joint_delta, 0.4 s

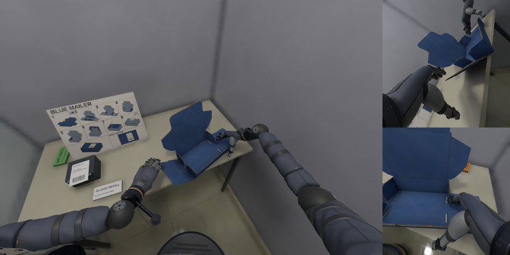R joints 36 26 -34 66 73 -62 -9, 592 -148 65, -30 41 -86, 88 46 -9, 96, tips 15 -16 120, 21 106 124, 4 110 123, -13 111 120, -28 109 99. L joints 8 59 -67 133 -38 -61 67, 389 187 105, 50 14 -86, -82 40 -41, 96, tips 15 12 123, 21 -105 124, 4 -106 125, -12 -107 122, -28 -104 102. Torso joints 772. Base. Camera 130 4 703, 69 4 -73, 5 -100 0

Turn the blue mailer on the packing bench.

R500502500507499498505500t500496498i500511494m500504498r500504497l500503497 L498500500501498499501500t500500500i500500501m500500500r500500500l500500501
